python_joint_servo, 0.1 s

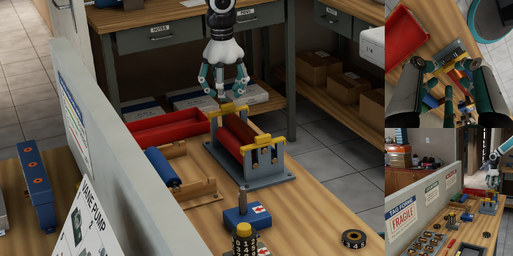R joints 12 27 105 0 48 -103, 575 -103 165, 0 0 -100, -2 100 0, 52, tips 0 -36 147, 31 -10 146, 19 27 146, -20 26 146, -31 -10 146. Torso joints 751. Base. Camera 1151 1349 844, -28 -85 -45, -93 35 -8
arm.servo_j([0.202, 0.467, 1.828, 0.007, 0.842, -1.796])
arm.gripper.move(0.052)
arm.move_thumb(0.000, -0.036, 0.147)
arm.move_index(0.031, -0.010, 0.146)
arm.move_middle(0.019, 0.027, 0.146)
arm.move_ring(-0.020, 0.026, 0.146)
arm.move_little(-0.031, -0.010, 0.146)
torso.move(0.751)
base.move(0.000, 0.000, 0.000)

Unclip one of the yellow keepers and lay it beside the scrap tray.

arm.servo_j([0.202, 0.480, 1.841, 0.007, 0.816, -1.796])
arm.gripper.move(0.056)
arm.move_thumb(0.000, -0.035, 0.146)
arm.move_index(0.034, -0.012, 0.147)
arm.move_middle(0.021, 0.029, 0.147)
arm.move_ring(-0.021, 0.029, 0.147)
arm.move_little(-0.034, -0.012, 0.147)
